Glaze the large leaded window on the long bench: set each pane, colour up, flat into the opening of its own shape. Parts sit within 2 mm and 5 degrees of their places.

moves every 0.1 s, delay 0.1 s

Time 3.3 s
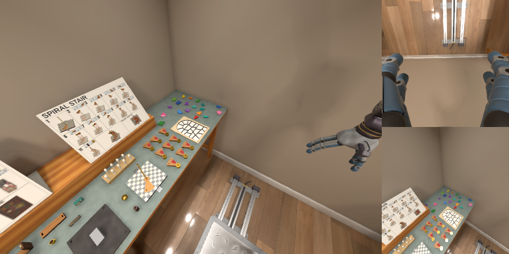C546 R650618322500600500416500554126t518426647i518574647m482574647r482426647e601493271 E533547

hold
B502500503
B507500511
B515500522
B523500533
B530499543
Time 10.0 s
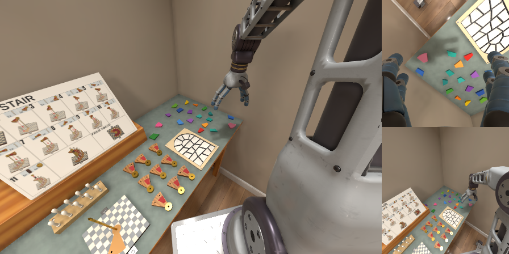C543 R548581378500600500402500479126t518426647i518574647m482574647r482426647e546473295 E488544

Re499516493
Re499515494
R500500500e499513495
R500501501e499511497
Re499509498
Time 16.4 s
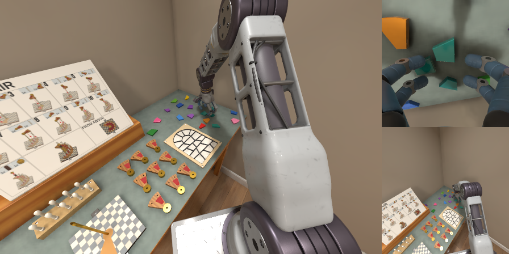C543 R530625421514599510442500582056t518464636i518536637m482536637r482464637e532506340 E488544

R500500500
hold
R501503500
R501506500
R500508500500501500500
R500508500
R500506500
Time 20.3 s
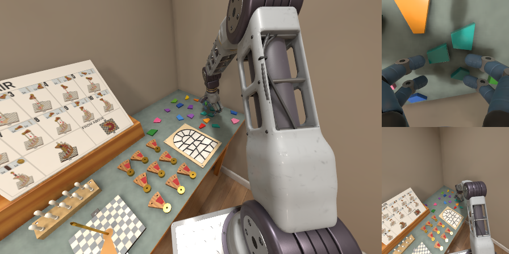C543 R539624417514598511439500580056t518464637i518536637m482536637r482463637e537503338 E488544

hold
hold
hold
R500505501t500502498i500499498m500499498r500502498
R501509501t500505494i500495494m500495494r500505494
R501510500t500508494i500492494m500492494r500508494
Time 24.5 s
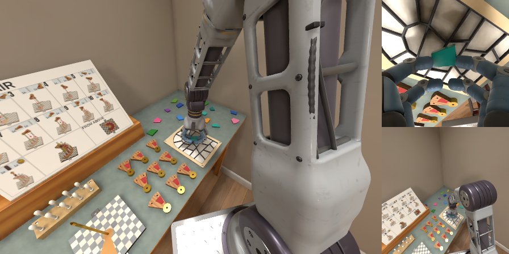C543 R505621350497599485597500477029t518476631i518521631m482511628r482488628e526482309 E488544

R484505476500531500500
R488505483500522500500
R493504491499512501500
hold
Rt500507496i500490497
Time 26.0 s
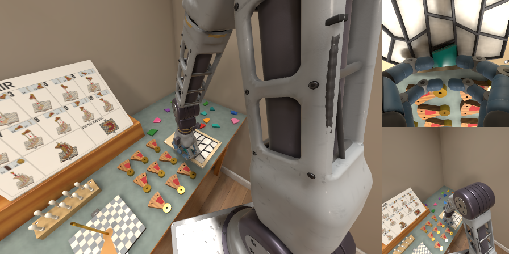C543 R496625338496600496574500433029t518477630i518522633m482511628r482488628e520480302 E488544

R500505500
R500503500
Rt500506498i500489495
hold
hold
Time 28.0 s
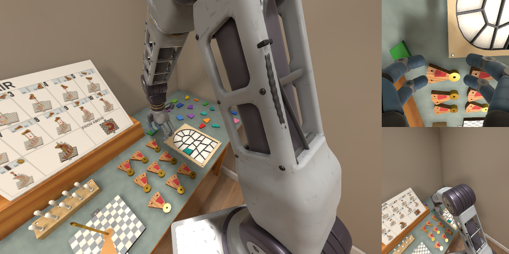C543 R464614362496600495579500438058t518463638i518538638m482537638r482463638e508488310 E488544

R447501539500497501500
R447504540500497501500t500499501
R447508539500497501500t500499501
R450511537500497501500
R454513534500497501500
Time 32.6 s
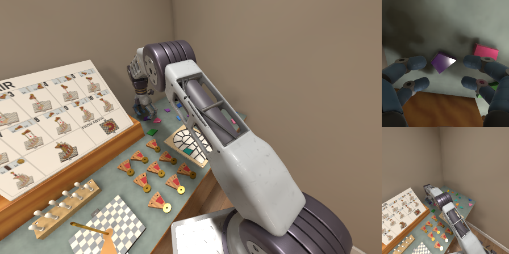C543 R436621404497600492593500463051t519466633i518533633m482533633r482466632e489529337 E488544

R514492491498457500500
R512494493499456499500
R510497495499456499500
R509498497498457500500
R506499499498457499500
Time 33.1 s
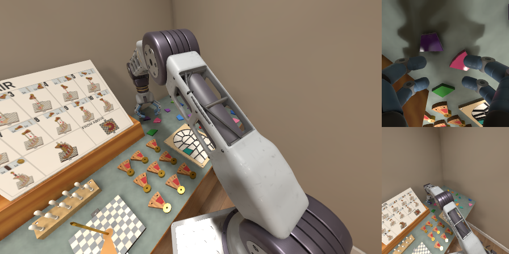C543 R443618400505599490592500540051t519467633i518533633m482533633r482466632e491523335 E488544

R503499501499456499500
R499501502499456499500
R498502504499457499500
R495504506500457498500
R492505507500457498500
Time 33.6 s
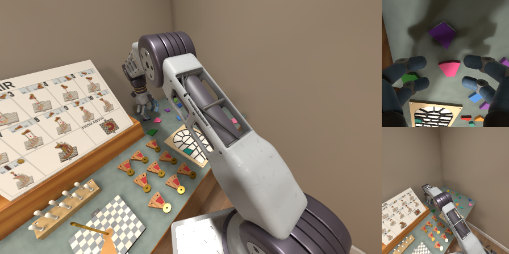C543 R443618402514599495535500594051t519467633i518533633m482533633r482466632e489524334 E488544

R489507508500459499500
R488509508500463499500
R489513506500470499500
R491514505500479499500
R496509503501489500500
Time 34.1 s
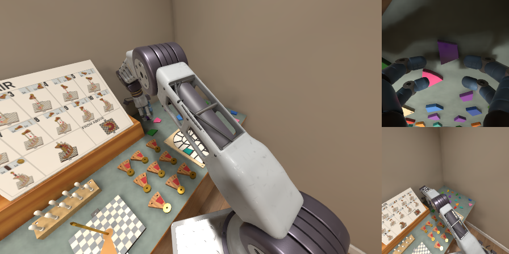C543 R438624406517598505467500595051t519467633i518533633m482533633r482466632e484530334 E488544

hold
hold
hold
R500504501499500500500t500502498i500498498m500498498r500502498
R501507503499499500500t500506498i500495498m500495498r500506498
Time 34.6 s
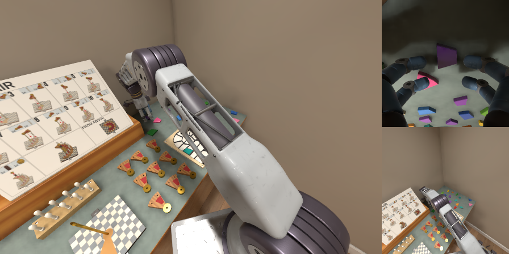C543 R437625406516598507464499593051t519467632i518533633m482533633r482466632e483530333 E488544

R501509503t500509498i500492498m500492498r500509498
R500505501t500510500i500490500m500490500r500511500
Rt500508500i500488500m500488500r500512500
R500501500t500509500i500488500m500488500r500512500
Rt500508500i500488500m500488500r500512500
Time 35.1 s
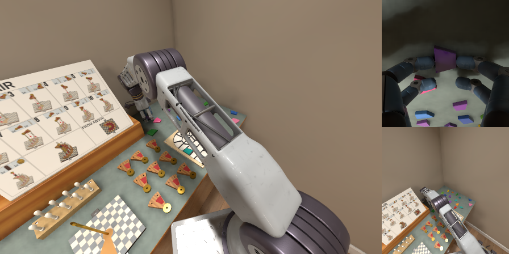C543 R438628407516599506463500593027t518479631i518521631m482521631r482479631e483532335 E488544

Rt500495499i500500499m500495499r500505500
Rm500495500r500505500
Rt500500497i500494496m500498498r500501498
Rt500506498i500491497m500495497r500505497
Rt500507499i500490497m500494497r500505497
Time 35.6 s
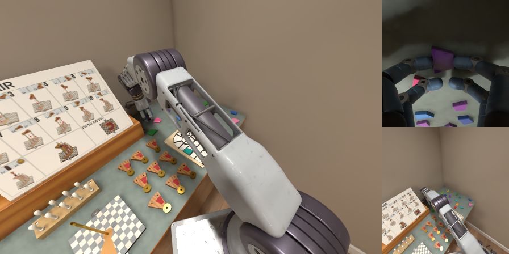C543 R438628407516599506463500593025t518476630i518518630m482512630r482488630e483533335 E488544

R500497500t500507499i500490497r500505498
R500494500t500507498
R500488500
R500485500
R500488500
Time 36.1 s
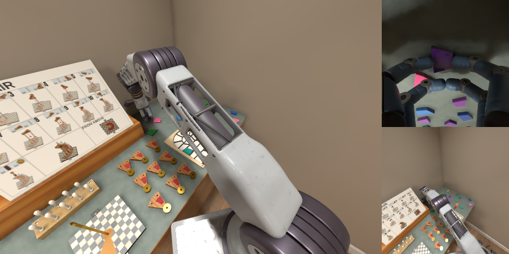C543 R438624407516599506463500593024t519477632i518517631m482507628r482493628e484531334 E488544

hold
hold
hold
R512497491500509500500
R526494481500521500500
R540492471500533500500
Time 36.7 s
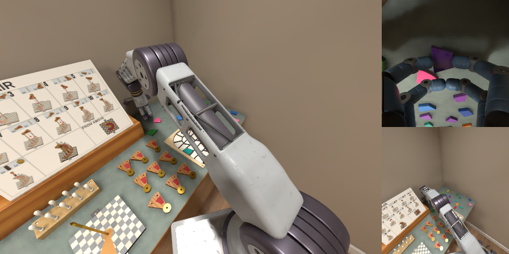C543 R441621404517599505472500596024t519477632i518517631m482507628r482493628e487524332 E488544

R550496463500542500500
R555496458500546500500
R555497458500546500500
R554498459500547500500
R553499459499547500500
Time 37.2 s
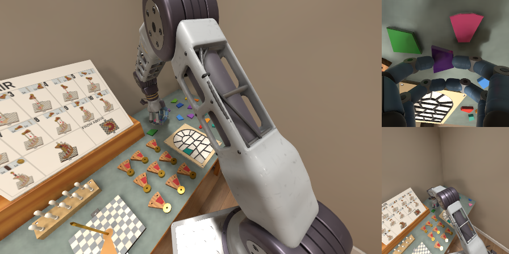C543 R468620384514599493547499588024t519477632i518517631m482507628r482493628e503501324 E488544

R551499460499547500500
R550499461500547500500
R550500462500546500500
R550501463500546500500
R550501464500547500500
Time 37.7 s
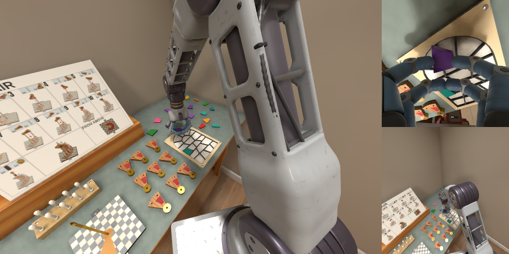C543 R492620365504599486596500529024t519477632i518517631m482507628r482493628e517488316 E488544

R549502465500546499500
R546503469500543499500
R542504472500539499500
R534505478500531499500
R524505485500522499500
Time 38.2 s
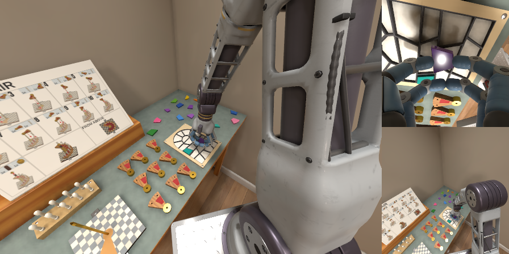C543 R519621346492599488584500445024t519477632i518517631m482507628r482493628e535478305 E488544

R513504493500512500500
hold
hold
hold
R500501499
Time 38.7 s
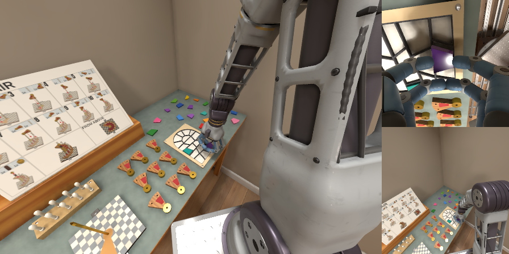C543 R523623343490599490574500433024t519477632i518517631m482507628r482493628e537478305 E488544

R500503499500499500500
R500505499
R500506500
R500507500
R500507500
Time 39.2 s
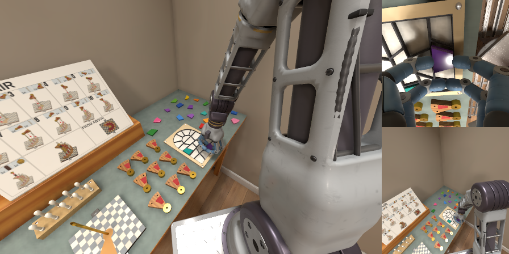C543 R523624343490599489575500434024t519477632i518517631m482507628r482493628e537479306 E488544

R500505500
R500503500
hold
hold
hold
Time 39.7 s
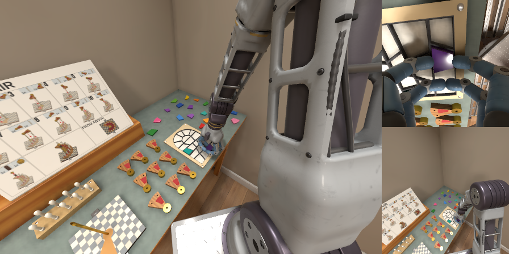C543 R523627343490599490575500434024t519477632i518518632m482507628r482493628e537480309 E488544

Rt500505497i500493497
R500499500t500502499i500497499
R500498500t500499500i500501500m500501500r500499500
R500496500
R500492500t500498500i500502500m500502500r500498500
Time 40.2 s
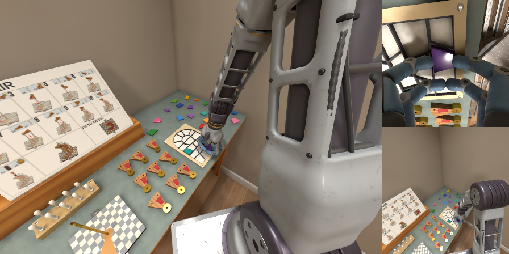C543 R523626343490599490575500434025t519477632i518518632m482508628r482492628e537480308 E488544

R500487502500499500500i500503500m500506501r500494501
R502482511500496500500t500497499i500506499m500513502r500487502
R504480524500492500500t500495499i500508499m500516502r500484502
R507483540499486500500t500492501i500510499m500516502r500484502
R509487551499482500500t500492502i500509500m500513501r500487501
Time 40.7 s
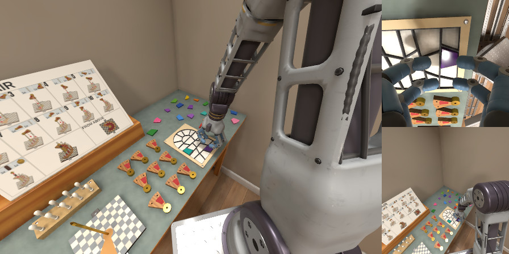C543 R524618350491599489580500440036t519472631i518524631m482521630r482479630e538478304 E488544

R511492557499481500500t500496502
R511495557500481501500t500499500i500503500m500505500
R511500558500481501500t500502498
R510501557500480500500
R510503558500480500500
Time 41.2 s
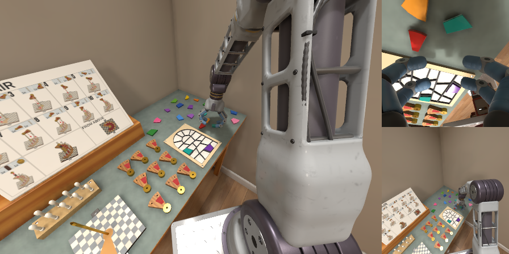C543 R530615380495599485596500472048t519467631i518532631m482531630r482469630e540486319 E488544

R511503558500480500500
R511506558500481500500
R510508557500481500500
R510512555500482500500
R509515550500483499500
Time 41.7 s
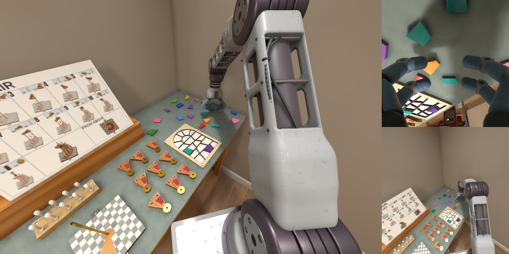C543 R536617410501598483600500508048t519468631i518532631m482532630r482469630e540504339 E488544

R507518539500487499500
R505519528501491500500
R503513515501495500500
R501505505
hold
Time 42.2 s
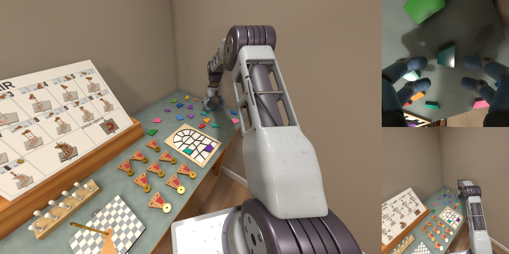C543 R539625426505598483597500526048t519468631i518532631m482532630r482469630e541522352 E488544

hold
R500503499500501500500t500501500i500499500m500498500r500501500
R501506498500502500500t500505500i500495500m500495500r500505500
R501506498t500508500i500492500m500492500r500508500
R501504499t500510500i500489500m500489500r500511500
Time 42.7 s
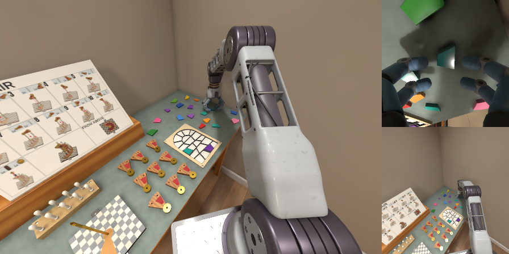C543 R540627426505598483597500524043t519471631i518530631m482529630r482471630e541523352 E488544

R500503500t500511500i500488500m500488500r500512500
Rt500509500i500488500m500488500r500512500
Rt500506500i500489500m500490500r500510500
Rt500493499i500500499m500495500r500505500
Rt500497498i500497497m500500499r500500499
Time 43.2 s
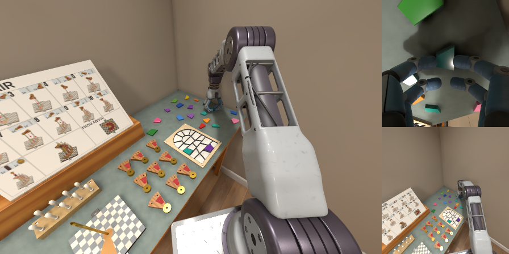C543 R540627426505598483597500524021t519480632i518517632m482513631r482488630e541523352 E488544

Rt500500497i500495496m500498498r500502498
Rt500507498i500490497m500493497r500507497
Ri500491497m500493497
R500497500m500494498
R500494500i500491496
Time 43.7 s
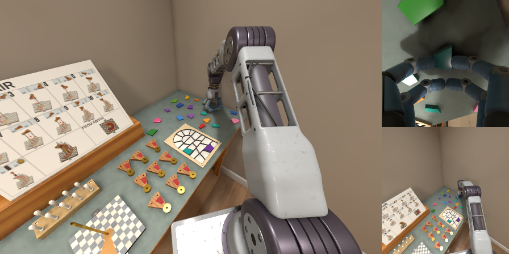C543 R540627425505598483597500524021t519479631i518515631m482507628r482493628e541523352 E488544

R500488500
R500485500
R500489500
hold
R500500500
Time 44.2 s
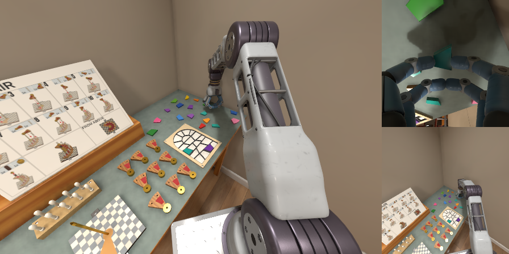C543 R540622425505598483597500524021t519479632i518515631m482507628r482493628e541520351 E488544

hold
R499499498500501500500
R495497487500505500500
R489494474500509500500
R482492458501514500500
R477494446501519500500
